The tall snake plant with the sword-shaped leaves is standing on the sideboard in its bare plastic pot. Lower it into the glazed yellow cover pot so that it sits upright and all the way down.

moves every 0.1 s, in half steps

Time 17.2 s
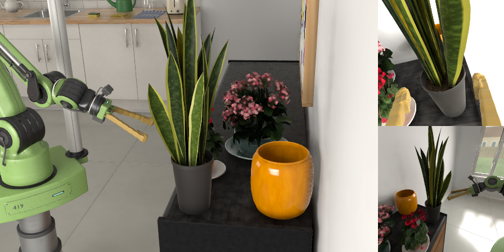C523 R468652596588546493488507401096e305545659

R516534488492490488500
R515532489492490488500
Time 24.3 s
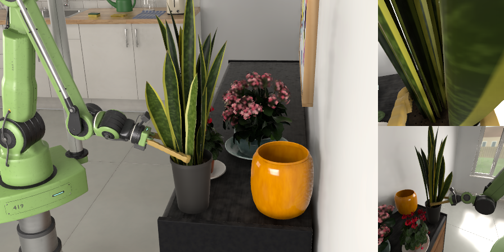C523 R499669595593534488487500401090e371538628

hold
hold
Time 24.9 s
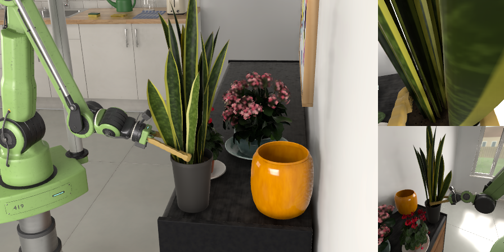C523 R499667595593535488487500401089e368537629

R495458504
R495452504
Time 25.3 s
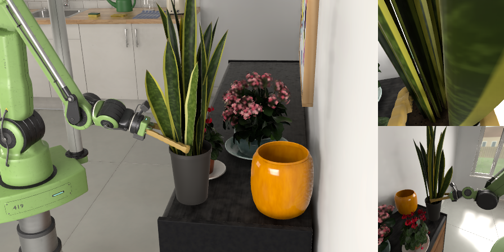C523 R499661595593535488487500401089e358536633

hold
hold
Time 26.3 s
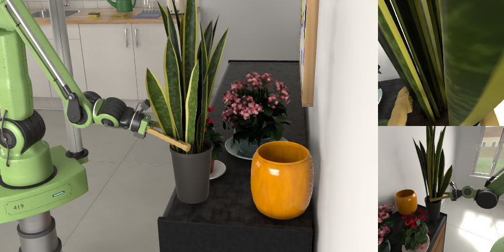C523 R499659595593535488487500401089e355536634

R508438503501496497500
R511422504500492496500
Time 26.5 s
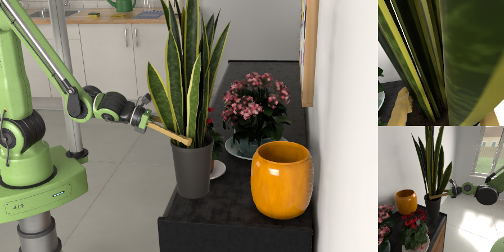C523 R501653595593536490489500401089e348535636

R511410504498488496500
R512406503498484496500
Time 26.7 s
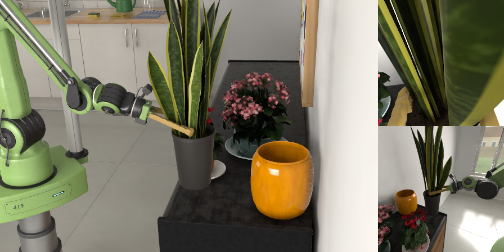C523 R502645595593536494494500400089e340536639

R512406503500482496500
R516406501500480496500
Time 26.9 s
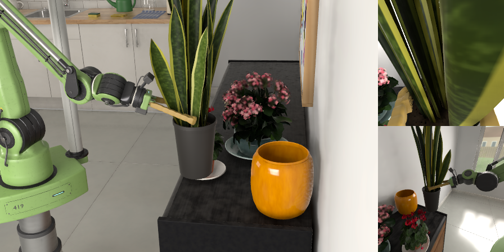C523 R503635595593536501501501400089e334536642

R518408500500478496500
R525410501499476494500
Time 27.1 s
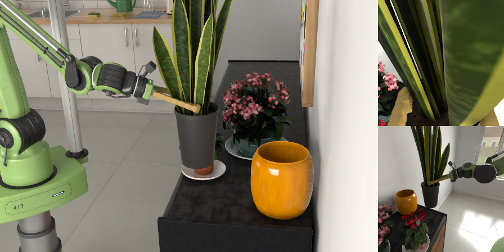C523 R506626595593536510510501400089e332537644

R535414499499474494500
R547424496500472496500
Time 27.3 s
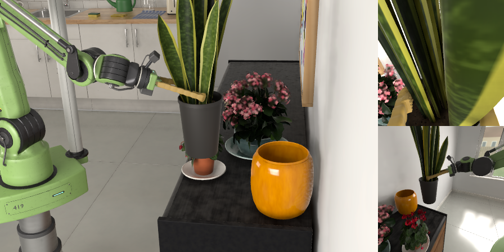C523 R509617595592534519520501402089e334536644

R556436493501472497500
R569450491501474497500
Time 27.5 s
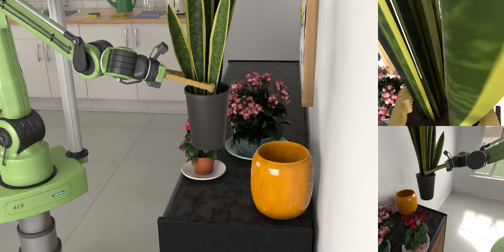C523 R515611594589534529531501405089e341536640

R575464491500474496500
R578480492501476497500
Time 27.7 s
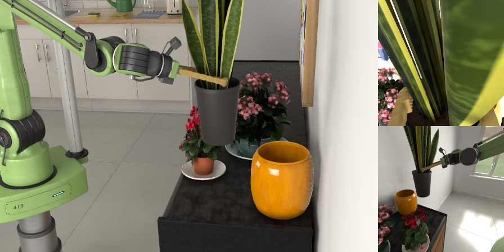C523 R521608594587534536538501407089e350535635

R581490488499478498500
R579492489499478498500
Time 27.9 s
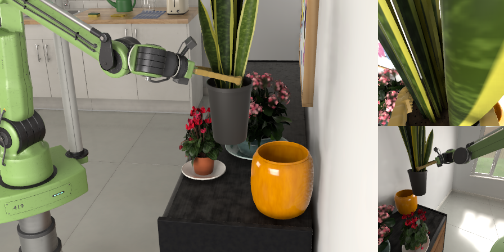C523 R530607592583533544547501411089e361536629

R581494488501480497500
R579492489502484499500
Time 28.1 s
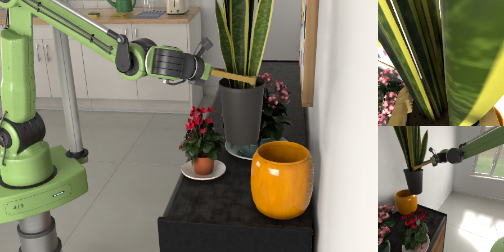C523 R540607591579533551554501416089e372539623

R579492489500488500500
R578494487499494498500
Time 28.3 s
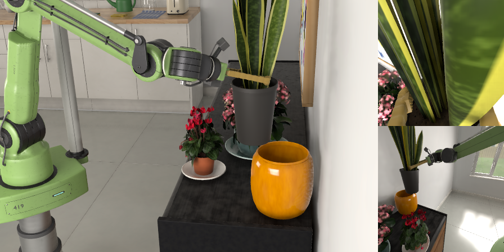C523 R551607589575533557560501420089e381541618

R578498487501498497500
R573512490
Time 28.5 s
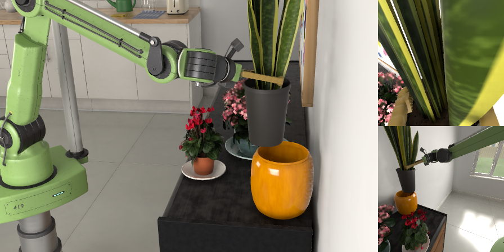C523 R560608588575533558561500421089e389545615

R562532490
R541554494500500500500
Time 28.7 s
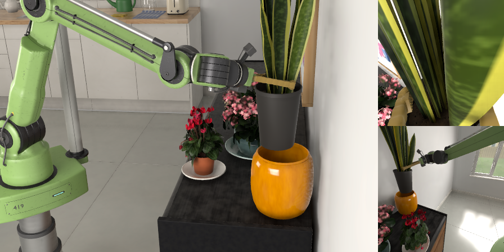C523 R568612587575532558561500421089e396548612

R518570496
R502576499
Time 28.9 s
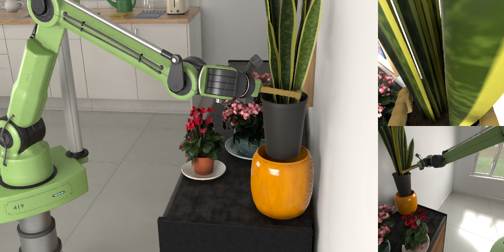C523 R571620586575532558562500421088e401551609

R496576500
R495576503
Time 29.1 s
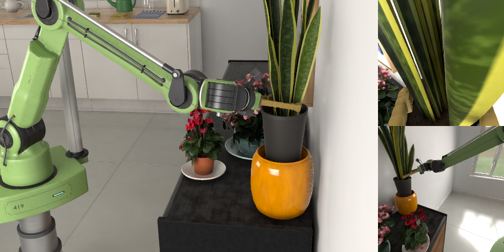C523 R571629586575532558561500421088e404553608

R496576500
R496576502
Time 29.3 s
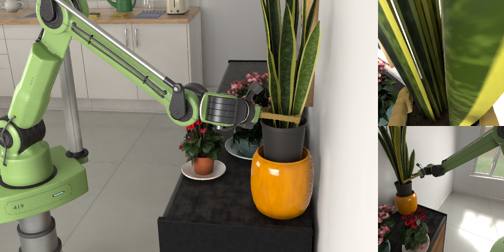C523 R571639586575532558561500421088e408555606

R496572500
R495560503
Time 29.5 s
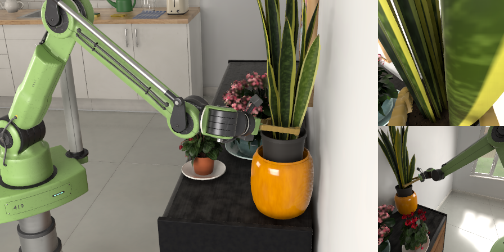C523 R571648586575532558561500421088e412558604

R494546501
R496532502
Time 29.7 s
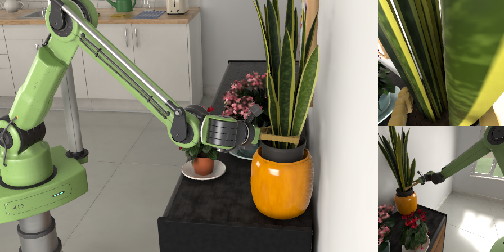C523 R571654586575532558561500421088e414560603

R496520502
R496506502
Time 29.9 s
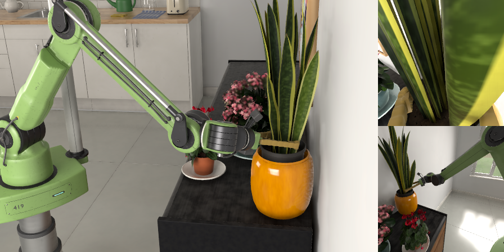C523 R571658586575533558561500421088e416561602

hold
hold
